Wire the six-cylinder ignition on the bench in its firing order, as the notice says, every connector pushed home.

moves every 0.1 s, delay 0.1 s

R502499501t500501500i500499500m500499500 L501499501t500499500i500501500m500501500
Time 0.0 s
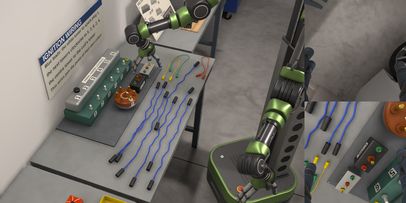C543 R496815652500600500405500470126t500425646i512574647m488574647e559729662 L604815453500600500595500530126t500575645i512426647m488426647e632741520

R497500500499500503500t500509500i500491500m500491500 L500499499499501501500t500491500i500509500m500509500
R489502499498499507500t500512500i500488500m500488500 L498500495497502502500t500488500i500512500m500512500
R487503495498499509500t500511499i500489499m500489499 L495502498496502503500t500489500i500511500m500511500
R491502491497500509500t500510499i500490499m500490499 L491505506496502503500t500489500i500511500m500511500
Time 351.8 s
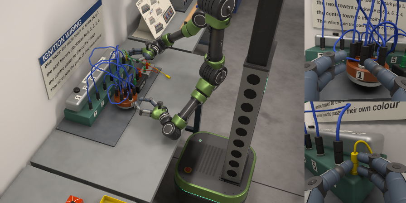C543 R468833701405498468468490594005t500488645i512511646m488509646e572772712 L486831602413484546547500588028t500523646i512478647m488478647e575781600

R500494499
R500491499
hold
hold
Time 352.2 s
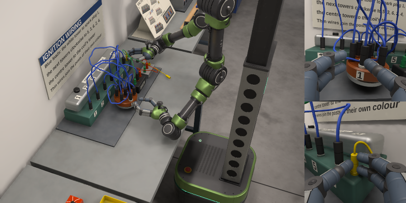C543 R468833701405499468468490594004t500488645i512511646m488509646e575774711 L486831602413484546547500588028t500523646i512478647m488478647e575781600

hold
hold
hold
hold
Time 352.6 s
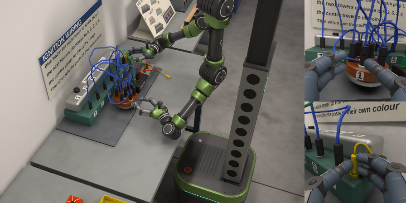C543 R468832701405499468468490594003t500489645i512510646m488508646e577775711 L486831602413484546547500588028t500523646i512478647m488478647e575781601

Rt500503499i500497499m500498499
Rt500500499i500501500m500501500
Rt500496500i500504500m500505500
Rt500495501i500505501m500506501
Ri500505501m500506501
Ri500503501
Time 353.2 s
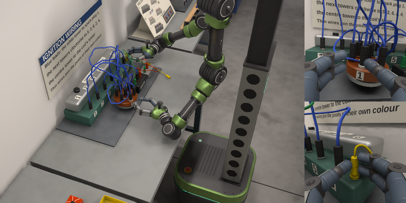C543 R468831701405498468468490594010t500486645i512513646m488512646e577774711 L486831602413484546547500588028t500523646i512478647m488478647e575781601

R501500500500500498500i500501500m500502500
R500499500500500496500
R499499499499501492500
R498498498499501488500
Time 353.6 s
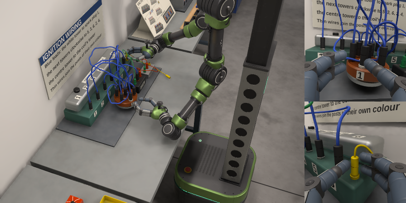C543 R468831701405500468468491594014t500484646i512515647m488515647e577775710 L486831602413484546547500588028t500523646i512478647m488478647e575781600

R497498498499501487500
R497498498499501488500
R498498499499501491500
hold
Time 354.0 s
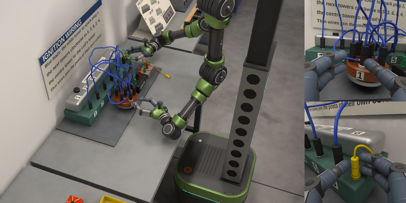C543 R467831701406512469468496595014t500484646i512515647m488515647e581776708 L486831602413484546547500588028t500523646i512478647m488478647e575781600

R500499500500500498500
hold
hold
hold
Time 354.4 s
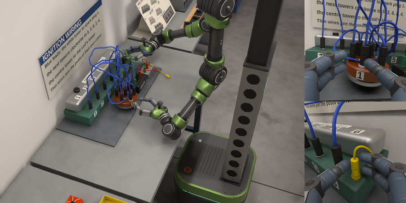C543 R466831700406516469468498595014t500484646i512515646m488515647e582777708 L486831602413484546547500588028t500523646i512478647m488478647e575781600

Rt500505500i500496500m500496500
Ri500495500m500495500
Rt500506500m500495500
Rt500500499i500500499m500498500
Rt500514494i500490496m500490496
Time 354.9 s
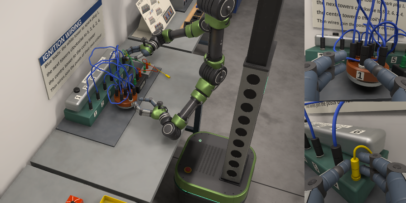C543 R466831700406516469468498595009t500486646i512513647m488513647e582777708 L486831602413484546547500588028t500523646i512478647m488478647e575781600

Rt500525487i500481492m500481492
Rt500532481i500475488m500475487
R502501500500500502500
R502502501499500503500
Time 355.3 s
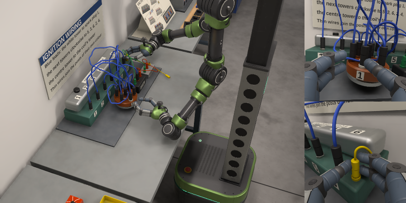C543 R466831700406516469468498595005t500489645i512511646m488511647e582777708 L486831602413484546547500588028t500523646i512478647m488478647e575781600

R503505501499500503500
R503508501499500502500
R503511501
R503512501
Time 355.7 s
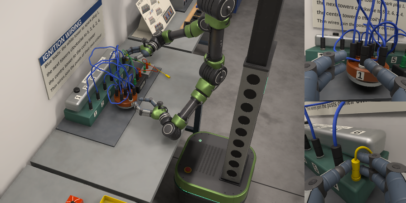C543 R466831700406513469468497595005t500489645i512511646m488511647e580776709 L486831602413484546547500588028t500523646i512478647m488478647e575781600

R503512501
hold
R503508501
R503505501
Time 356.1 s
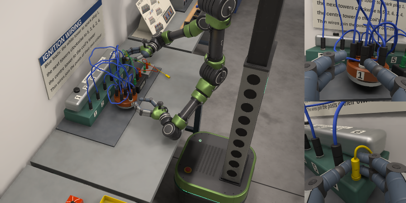C543 R466832700406511469468497595005t500489645i512511646m488511646e578775709 L486831601413484546547500588028t500523646i512478647m488478647e575781600

R503502501
R503500501
R503500501
hold
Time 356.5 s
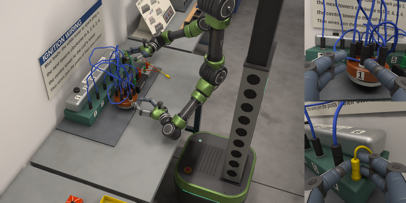C543 R466832700406512469468497595005t500489645i512511646m488511646e579776709 L486831602413484546547500588028t500523646i512478647m488478647e575781600

hold
hold
Rm500477488
Rt500521488i500483492m500483492
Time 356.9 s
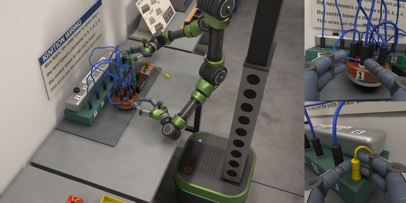C543 R466832700406512469468497595005t500489645i512511646m488511646e580776709 L486831602413484546547500588028t500523646i512478647m488478647e575781601

Rt500505497i500496498m500497498
Rt500493500i500506500m500506500
Rt500492501i500507500m500507500
Rt500492501i500507500m500507500
Rt500496501i500506501m500504501
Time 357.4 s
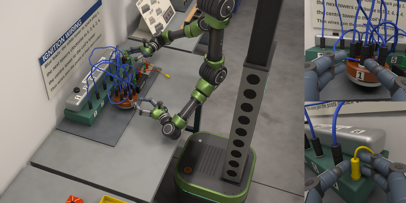C543 R466832700406513469468498595014t500484645i512515646m488515646e580776709 L486831602413484546547500588028t500523646i512478647m488478647e575781601

Rt500499500m500501500
Rt500501500
hold
hold
Ri500501500
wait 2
R501499500i500500501
R504495501
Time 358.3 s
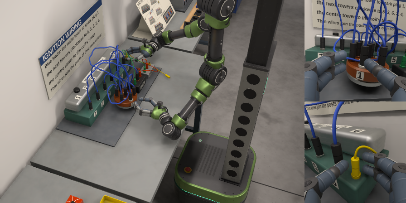C543 R467832700406513469468498595021t500481645i512519647m488518646e580776709 L486831602413484546547500588028t500523646i512478647m488478647e575781600

R509491503
R517486505i500500499
R525484507i500500499
R535484511
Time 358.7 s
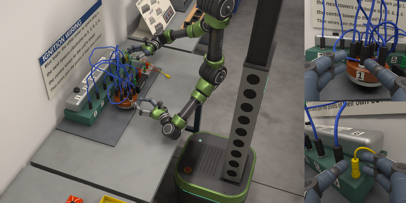C543 R469829701406513469468498595021t500481645i512519647m488518646e584777707 L486831602413484546547500588028t500523646i512478647m488478647e575781600

R543486514i500499500
R549488516
R551489516
R551490516
